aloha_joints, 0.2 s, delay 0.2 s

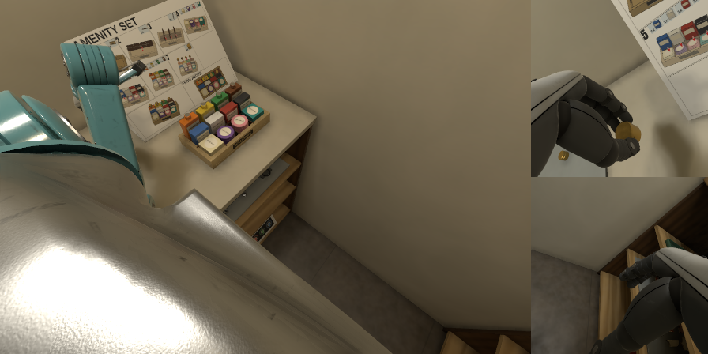R joints -46 -1 9 104 -22 -22 42, 138 -321 684, 0 0 -100, 88 -48 0, 96, tips 15 -12 123, 21 106 124, 4 106 125. L joints 2 16 58 128 -20 -115 38, 165 604 996, -1 0 -100, 30 -95 0, 18, tips 16 -30 124, 24 -63 125, 6 -63 125. Torso joints 380. Base. Head 40 58. Camera 97 44 1421, 40 34 -85, 65 -76 0
[0.042, 0.284, 1.016, 2.232, -0.347, -2.009, 0.657, 0.19, 0.016, -0.030, 0.124, 0.024, -0.063, 0.125, 0.006, -0.063, 0.125, -0.798, -0.022, 0.160, 1.818, -0.380, -0.378, 0.724, 1.00, 0.015, -0.012, 0.123, 0.021, 0.106, 0.124, 0.004, 0.106, 0.125, 0.380, 0.000, 0.000, 0.000, 0.702, 1.016]

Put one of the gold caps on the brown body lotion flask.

[0.367, 0.225, 0.810, 2.014, -0.629, -1.913, 0.626, 0.03, 0.017, -0.047, 0.119, 0.022, -0.056, 0.123, 0.006, -0.055, 0.122, -0.798, -0.023, 0.160, 1.816, -0.381, -0.376, 0.725, 1.00, 0.015, -0.012, 0.123, 0.021, 0.106, 0.124, 0.004, 0.106, 0.125, 0.380, 0.000, 0.000, 0.000, 0.699, 1.015]
